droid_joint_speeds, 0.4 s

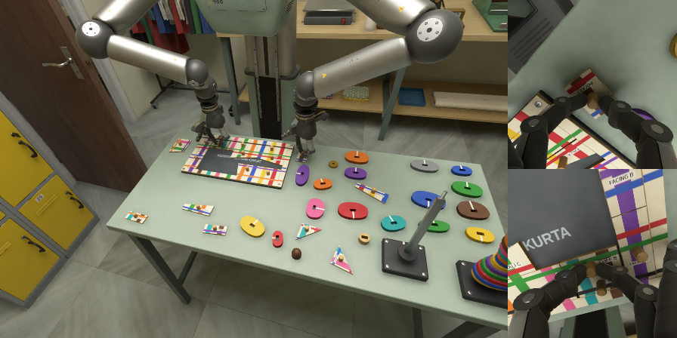R joints 74 16 -121 121 -67 -31 -70, 271 -73 815, 0 -1 -100, -13 -99 1, 7, tips 0 -14 144, 23 85 143, 0 10 146, -23 85 143. L joints 65 58 -123 134 -54 -46 25, 213 247 807, 0 0 -100, 64 77 0, 11, tips 0 16 145, 23 -103 129, 0 -13 147, -23 -102 130. Torso joints 821. Base. Camera 926 450 1478, -61 -35 -71, -42 90 -10

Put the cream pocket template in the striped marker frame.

[-0.01, 0.00, -0.01, -0.01, 0.01, -0.01, -0.01, 0.92, 0.000, -0.018, 0.005, 0.000, -0.005, 0.005, 0.000, 0.030, 0.011, 0.000, -0.005, 0.005, 0.00, 0.00, 0.00, 0.00, 0.00, 0.00, 0.00, 1.00, 0.000, -0.009, -0.004, 0.000, 0.005, 0.006, 0.000, 0.016, -0.006, 0.000, 0.000, 0.000, 0.000, 0.000, 0.000, 0.000]
